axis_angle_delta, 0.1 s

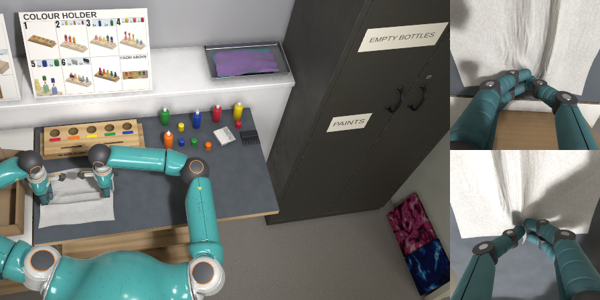R 451 116 25, 2 1 -100, 98 21 3, 0, tips 0 -8 147, 12 7 148, -12 10 147. L 408 313 24, 2 0 -100, -98 -21 -2, 0, tips 0 8 146, 12 1 146, -12 -5 147. Base. Camera -351 -148 1526, 55 -8 -83, 1 -99 11

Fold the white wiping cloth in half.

right position: 0.0 0.0 0.6; thumb: 0.0 0.9 -0.4; index: 0.0 -0.7 -0.3; middle: 0.0 -0.5 -0.2
left position: 0.0 0.0 0.6; thumb: 0.0 -0.6 -0.3; index: 0.0 0.4 -0.2; middle: 0.0 0.5 -0.2
base: 0.0 0.0 0.0
